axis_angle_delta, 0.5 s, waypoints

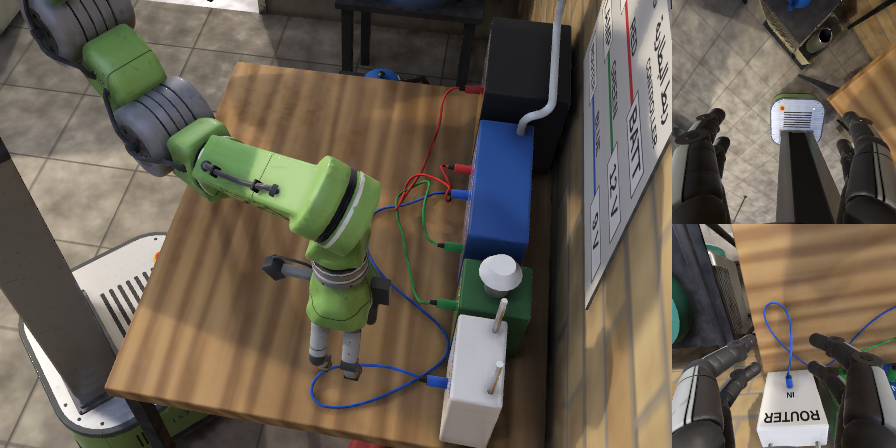R 177 -642 124, 3 -5 -100, 76 65 -1, 58, tips 19 -37 147, 18 36 146, -18 36 147, -18 -36 146. L 370 117 138, 0 0 -100, 0 -100 0, 126, tips 18 74 147, 18 -74 147, -18 -74 147, -18 74 147. Base. Camera -70 -1006 934, 33 51 -80, 83 -56 -1

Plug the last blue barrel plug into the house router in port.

right position: -3.5 3.4 1.6; rotation: -0.74 -0.68 -0.02 1.8; gripper: 6.9; thumb: 0.0 -0.6 0.0; index: 0.0 0.6 0.0; middle: 0.0 0.6 0.0; ring: 0.0 -0.7 0.0
left position: 0.0 -0.1 0.0; rotation: -0.72 0.69 -0.06 0.1
base: 0.0 0.0 0.0
